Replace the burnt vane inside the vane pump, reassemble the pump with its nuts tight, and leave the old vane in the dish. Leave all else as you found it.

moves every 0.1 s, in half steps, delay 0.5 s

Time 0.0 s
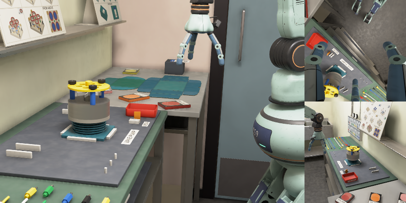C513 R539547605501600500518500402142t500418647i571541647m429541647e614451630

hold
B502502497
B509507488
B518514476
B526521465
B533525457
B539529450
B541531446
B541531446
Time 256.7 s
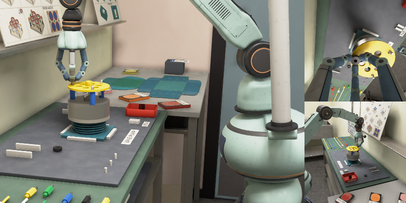C513 R437562591500600500587500450021t500482646i517510646m484509646e521477596

R500504500500604500500
R500502500498604501500
R500502500498606501500
R500504500498604501500
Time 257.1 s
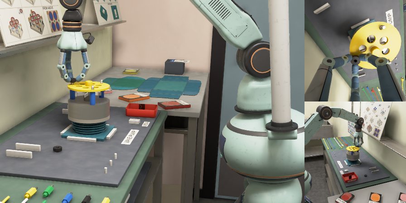C513 R437563591500600500527500404020t500482646i517509646m485509646e521477597

R500504500499602498500
R502504499499604498500
R499504498498604501500
R499504498498604501500
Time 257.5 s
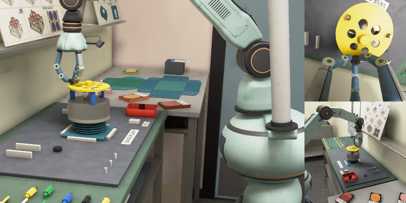C513 R437563591500600500450500414020t500482646i517509646m484509646e521477596

R500502500500602500500
R500502500500604500500
R499504498498606501500i487492493m510493494
R500502500498604501500
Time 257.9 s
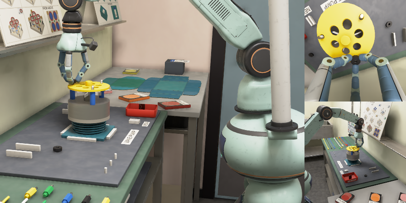C513 R437564591500600500406500465020t500483646i517509646m485509646e520477596

R500502500500604500500
R500504500500604500500
R500502500498606501500
R498502501498604501500
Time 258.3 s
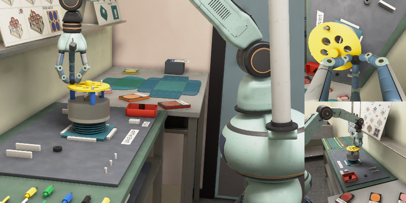C513 R437564591500600500413500550020t500483646i517509646m485509646e521477596

R498502501500580500500
R500502500500538500500
R500502500500508500500
hold
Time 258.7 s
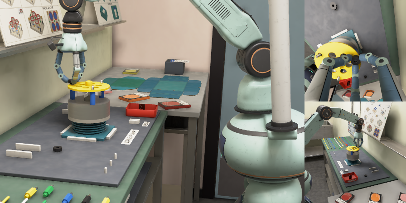C513 R438564591500600500465500594020t500483646i517510646m485509645e521477596

hold
Rt500505498i493496497m505497498
Rt500499500i499500500m501500500
R501502502502492499500t500498500i502501500m498501500
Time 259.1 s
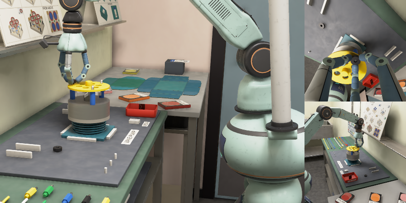C513 R437564591500600500511500599020t500483646i517510646m485509645e521477597

R500502500502476499500t500496500i504502500m496502500
R500502500500440500500t500496500
R498500501500408500500t500497500m497502500
R498498501500392500500t500497500
R500500500502390499500m498501501
R500500500502388499500
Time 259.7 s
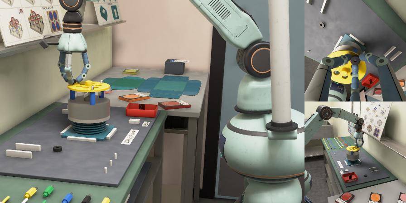C513 R438564591500600500506500600024t500480647i518510646m483509646e521477596

R500500500500388500500t500499500
R500500500500390500500m499501500
R500498500500390500500
R500498500502388499500
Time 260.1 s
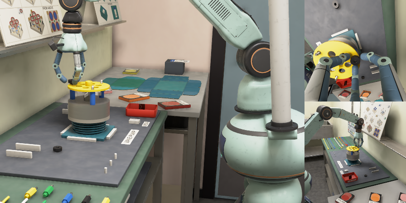C513 R437564591500600500441500581031t500476647i521512646m480511645e521477596

R500500500502388499500
R500500500502386499500
R500500500500388500500
R500500500500390500500
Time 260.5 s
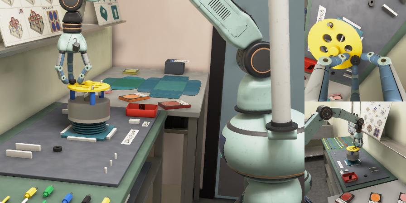C513 R437564591500600500400500500033t500475647i521512646m479512646e521477596

R500500500502388499500
R500500500502388499500
R500500500500388500500
R500498500500388500500
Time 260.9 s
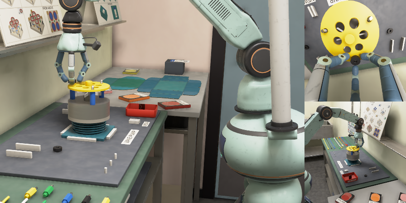C513 R437564591500600500426500432033t500475647i521512646m478513646e521477596

R500498500502388499500
R500500500502388499500
R500500500500388500500
R500500500500388500500
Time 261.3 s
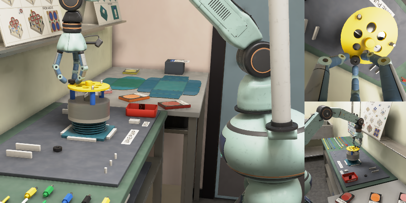C513 R437564591500600500501500400033t500475647i521512646m478513646e521477596

R500500500500398500500
R500500500500436500500
R500500500501476502500
hold
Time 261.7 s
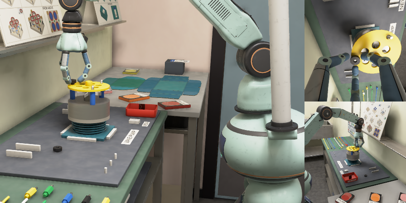C513 R437564591500600500576500435033t500475647i521512646m478513646e520477596

R502500499500500500500
R500500500t500505500i497498500m503498500
hold
Rt500505500m503498500
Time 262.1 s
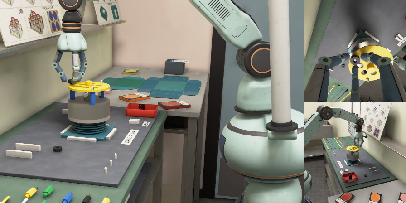C513 R437564591500600500599500490033t500475647i521512646m478513646e521477597

R500500500500502500500t500505500i497498500m504498500
Rt500505500i497498500
R500500500500506500500t500499500i497498501m504498501
R502500499500518500500t500499499i499500500m499500500
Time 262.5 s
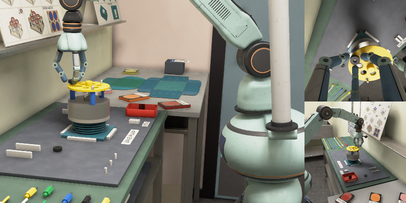C513 R437563591500600500600500490030t500477647i520511646m479512646e521477596

R502500499500556500500t500506497i494497497m506496497
R500502500500596500500t500513495i489495494m511493494
R500502500498616501500t500516493i484492491m516490491
R500500500498618501500t500514494
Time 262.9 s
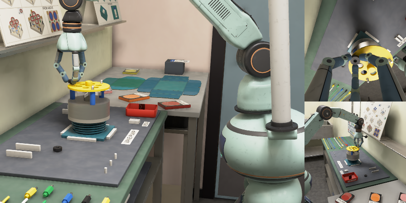C513 R437563591500600500599500489023t500481647i517509646m482510647e521477596

R500500500500620500500
R500500500499620498500
R500500500498620501500
R500500500498620501500
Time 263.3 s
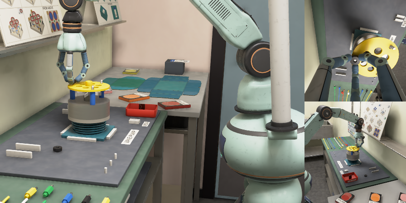C513 R437564591500600500581500441021t500482646i516508646m484510646e521477596

R500500500498618501500
R500500500500618500500
R500500500500618500500
R500500500498620501500
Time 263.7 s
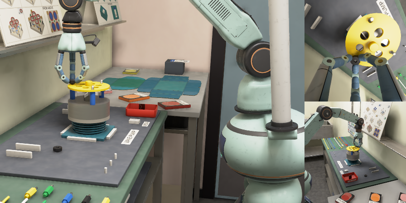C513 R437564591500600500492500400020t500483646i516508646m484510646e521477596

R500500500498618501500
R500500500498620501500
R500500500498620501500
R500500500498620501500
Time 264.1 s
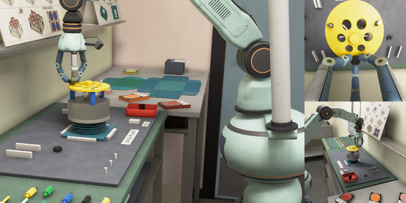C513 R437564591500600501424500435020t500483646i516508646m484510646e521477596

R500500500500620500500
R501500502500618500500
R501500502498620501500i484493492m515489491
R501500502498614501500
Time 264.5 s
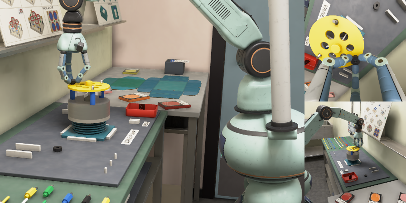C513 R437564591500600500402500519020t500483646i516508646m484510646e521477596

R501500502500586500500
R501500502500556500500
R501500502500528500500
hold
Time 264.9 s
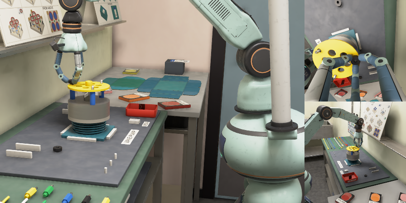C513 R437564591500600500464500593020t500483646i516508646m484510646e521477596

hold
Rt500509496i488495494m511492494
R503500501500496500500t500503499i496498498m504497498
R503500501500490500500t500499500i501501500m499501500
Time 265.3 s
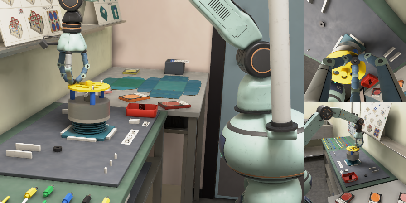C513 R437564591500600500509500600020t500483646i516508646m484509646e520477596

R500500500500478500500t500497500i503502500m497502500
R500500500500442500500t500496500i504503500m496503500
R500500500500406500500t500494499i504503500m495503500
R500500500502390499500t500495500m497501501
R500500500502388499500t500497500
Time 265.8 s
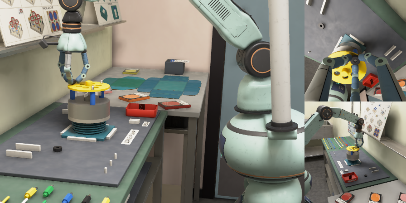C513 R437564591500600500509500600021t500482647i517508646m484510646e521477596

R500500500500388500500
R500500500500390500500
R500500500500388500500
R500500500502388499500
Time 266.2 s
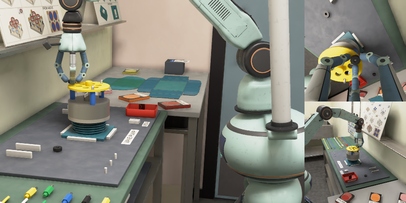C513 R437564591500600500460500591032t500476646i521511646m479512646e521477596

R500500500502388499500
R500500500500388500500
R500500500500388500500
R500498500502388499500
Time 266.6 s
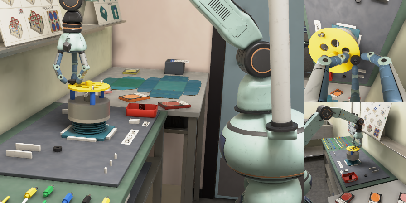C513 R437564591500600500409500541034t500475646i522512646m478512647e521477596

R500500500502388499500
R500500500500388500500
R500500500500388500500
R500500500502388499500
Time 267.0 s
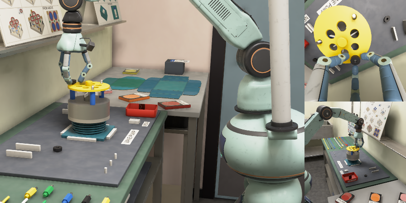C513 R437564591500600500409500458034t500475646i522512646m478512647e521477596

R500500500502386499500
R500500500500390500500
R500500500500390500500
R500500500500388500500
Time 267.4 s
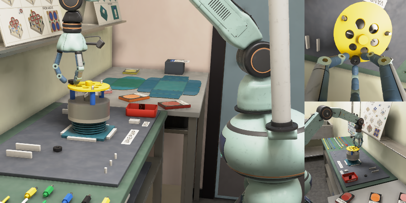C513 R437564591500600500481500402034t500475646i522512646m478512647e521477597

R500500500502388499500
R500500500503396501500
R499500498500436500500
R500500500500478500500
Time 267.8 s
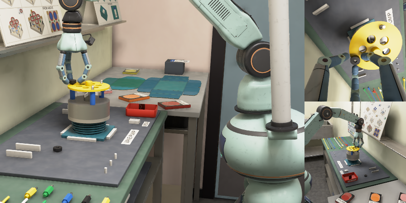C513 R437564591500600500552500415034t500475646i522512646m478512647e521477597

hold
hold
Rt500505500i496498500m505497499
hold
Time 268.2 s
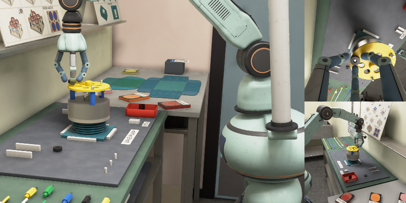C513 R437564591500600500599500486034t500475646i522512646m478512647e521477596

Rt500505500m505497500
Rt500505500i496498500m504498500
R500500500500506500500t500505500m500501500
R500500500500518500500t500499500i496498501m499501500
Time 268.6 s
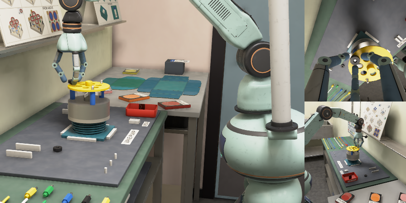C513 R437564591500600500600500490033t500475647i521512646m479512647e521477596

R501500502498556501500t500503498i498499499m504497498
R500500500498596501500t500508496i492496495m511493495
R500500500500616500500t500511495i488494493m514491493
R500500500500620500500t500511495i487493493m515490492
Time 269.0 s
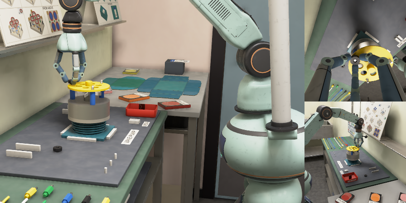C513 R437564591500600500599500489024t500480647i517510646m483510647e521477596

R500500500498620501500t500512495i486493493m516489491
R500500500498618501500i485493492
R500500500500620500500
R500500500500620500500m516488491
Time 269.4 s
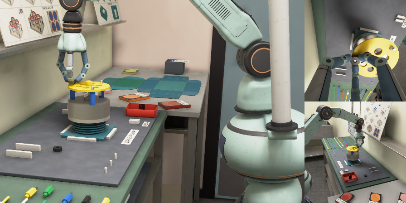C513 R437564591500600500581500442021t500482646i516508646m484510646e521477597

R500500500498618501500
R500500500498620501500
R501500502498620501500
R501500502498618501500
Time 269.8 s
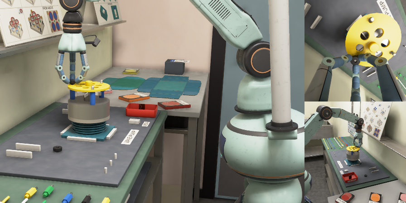C513 R437564591500600500493500400020t500483646i516508645m485511646e521477596

R501500502498620501500
R501500502497620499500
R501500502497618499500
R501500502500618500500i484494492m515487490
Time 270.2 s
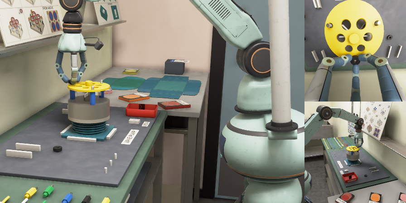C513 R437564591500600500424500435020t500482646i516508645m485511646e521477596

R501500502500620500500
R501500502498618501500
R501500502498620501500
R501500502500616500500t500513494i484495493m514487491
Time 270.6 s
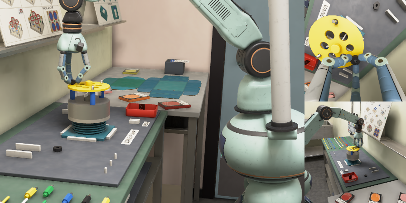C513 R437564591500600500402500518020t500482646i516508646m485511646e521477596

R501500502500588500500
R503500501500556500500
R503500501500528500500
hold
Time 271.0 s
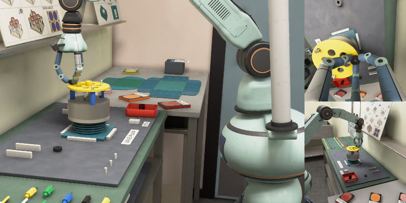C513 R437564591500600500463500593020t500482646i516508646m485510646e520477597

hold
Rt500510496i489496495m511491494
R502500499500496500500t500503498i496499498m504497498
R502500499500490500500t500499500i501501500m499500500
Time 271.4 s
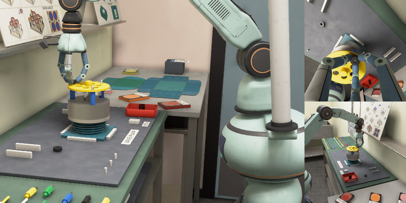C513 R437564591500600500508500600020t500482646i516508646m485510646e520477597

R501500502500478500500t500497500i503502500m497501500
R501500502500442500500t500495500i504502500m496502500
R502500499502406499500t500495500i504503500m495503500
R500500500502392499500t500496500m496502500
R500500500500390500500t500498500
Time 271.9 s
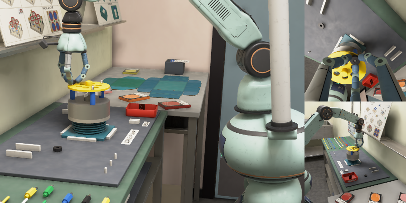C513 R437564591500600500509500600021t500481646i516508646m484510647e521477596

R500500500500390500500m499500500
R500500500500386500500
R500500500502388499500i500501500
R500500500502390499500
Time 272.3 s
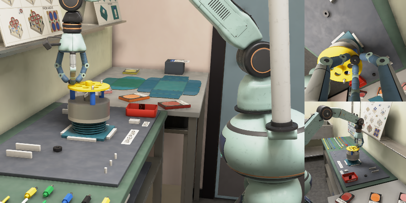C513 R437564591500600500469500595029t500477646i520510646m481512647e521477596

R499500498500388500500
R500500500500388500500
R500500500502390499500
R500500500502390499500
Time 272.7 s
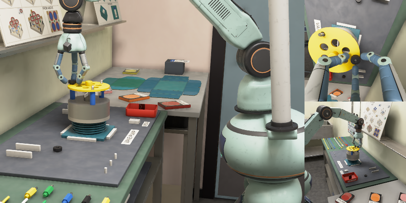C513 R437564591500600500408500539034t500475647i521512646m479513647e521477597

R500500500500388500500
R500500500500388500500
R500500500502390499500
R500500500502390499500
